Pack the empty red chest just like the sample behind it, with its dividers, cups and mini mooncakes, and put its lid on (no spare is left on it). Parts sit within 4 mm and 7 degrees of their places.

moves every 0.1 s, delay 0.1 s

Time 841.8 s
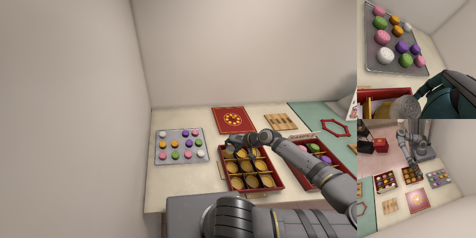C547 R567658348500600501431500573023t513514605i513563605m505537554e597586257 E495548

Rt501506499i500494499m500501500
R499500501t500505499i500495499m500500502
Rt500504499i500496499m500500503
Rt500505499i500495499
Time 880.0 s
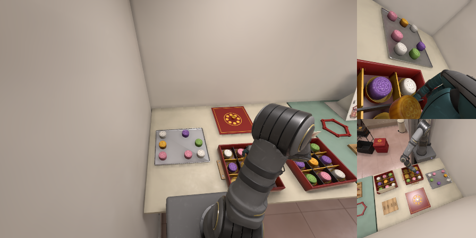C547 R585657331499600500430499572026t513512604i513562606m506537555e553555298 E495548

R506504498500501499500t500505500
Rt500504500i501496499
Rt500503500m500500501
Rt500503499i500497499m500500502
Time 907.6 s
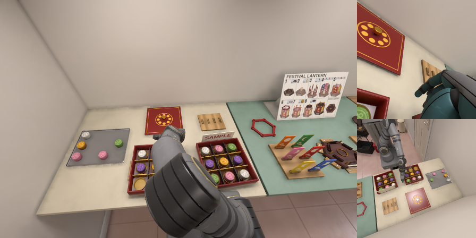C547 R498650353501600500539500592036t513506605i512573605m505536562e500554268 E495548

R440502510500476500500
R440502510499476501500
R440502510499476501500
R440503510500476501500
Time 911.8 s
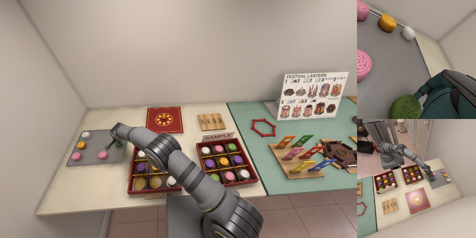C547 R413671367500600500431500572027t513512605i512565605m505536562e488591305 E495548

Rt500504500i501495500
Rt501515497i502484497m500500498
Rt502525494i503475493m500500497
hold
R501492500t501521495i502478494m500500497
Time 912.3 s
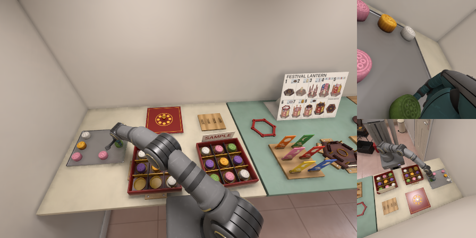C547 R413671367500600500431500572023t513514604i513563605m505536560e488590305 E495548

R502478498t501517497i502483497
R508465490t500512498i502487498m500500497
R517458478t500509499i502491499
R526459465t500506499i502493499m500500497
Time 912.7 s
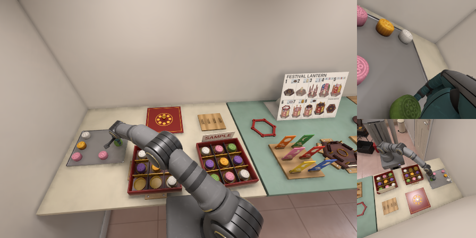C547 R414664365500600500431500572023t513515604i512563605m505537557e490581302 E495548

R533466456t500505499i501495499
R536474450t500504499i500496499m500501499
R539482448t500504500i500497500m500500502
R540487446t501507499i501494499
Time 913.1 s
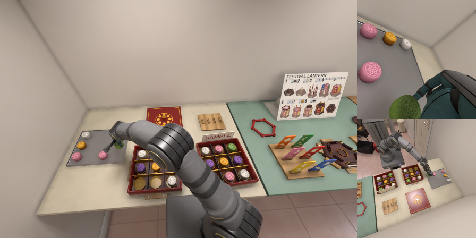C547 R423654352499600501431499572024t513513604i513563605m505537554e496566293 E495548

R540492446t501511499i501490499m500500501
R540496445i501489498m500501498
R540499445m500500498
R539503446t501509499i501491498m500500498
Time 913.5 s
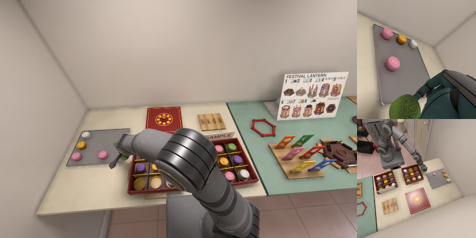C547 R437651332499600501431499572024t513514604i513563605m505537555e505552275 E495548

R538508448t501508499i501492499m500500499
R534514453t501507499i501493499
R528519463t500507499
R519518475
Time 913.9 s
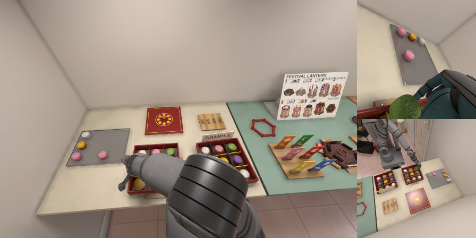C547 R448653316499600500431500572024t513514605i513563605m505537554e509549263 E495548

R511512488
hold
hold
Rt501508499i501492499
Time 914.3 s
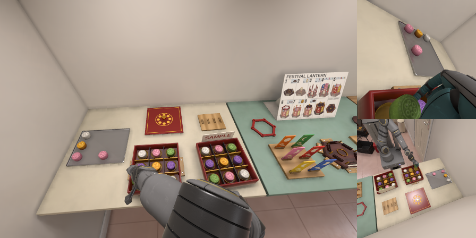C547 R453658310500600500431500572024t513514604i513563605m505537554e507550257 E495548

hold
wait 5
R501508502500501500500
R502517502
R502525502500501500500
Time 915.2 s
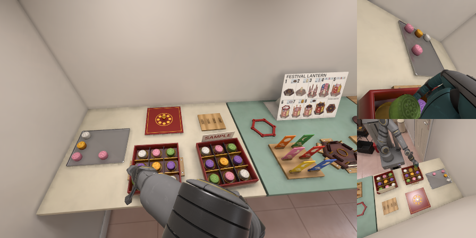C547 R453658310500600500431500572024t513514604i513563605m505537554e507551257 E495548

R502527501
R501524501
R501520501e480516495
R501512501
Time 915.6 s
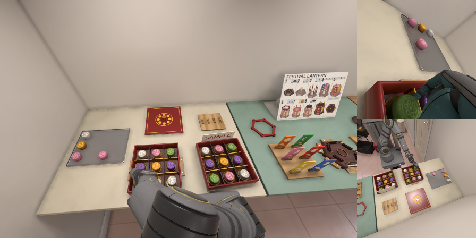C547 R453667310500600500432500573024t513514604i513563605m505537554e498556256 E495548

hold
hold
hold
Rt500506499i500494499
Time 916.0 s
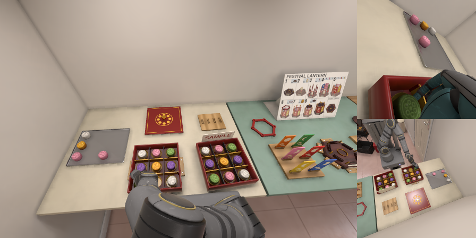C547 R453670310500600500432500573024t513514604i513563605m505537554e495558255 E495548

Rt500502500i500498500
R501498501t500499500i500501500
R501496501t500499500i500501500
R501485500t500498500i500502500
R499473502t500498500i500502500
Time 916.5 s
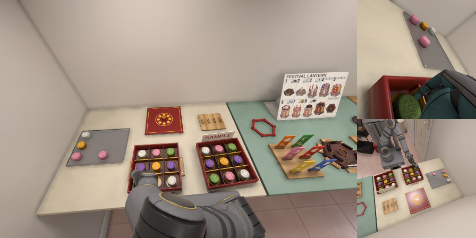C547 R453669310500600500432500573027t513512605i513565605m505537554e497557255 E495548

R487466509t500496500i500505500m500500501
R473466519500498500500t500497500i500504500m500499505
R459473529500497500500m500499506
R451480535500497500500m500500506
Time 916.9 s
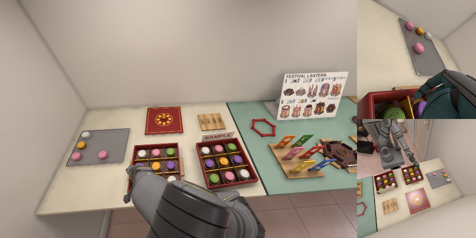C547 R449660312500600500431500573032t513509605i513569606m505537555e503553259 E495548

R448487537500497500500m500500504
R447492537500496501500
R446496536500496501500t500501500
R446500536499496501500m500500501
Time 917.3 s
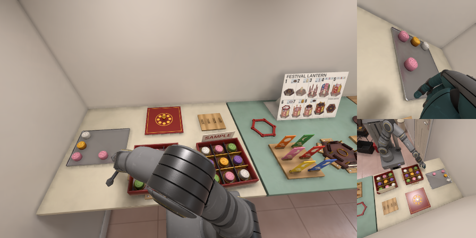C547 R432655324501600500428501570032t513508605i513570605m505536561e500555274 E495548

R446504536499496501500
R447507536500496501500
R447511535500496501500
R450515533500496501500
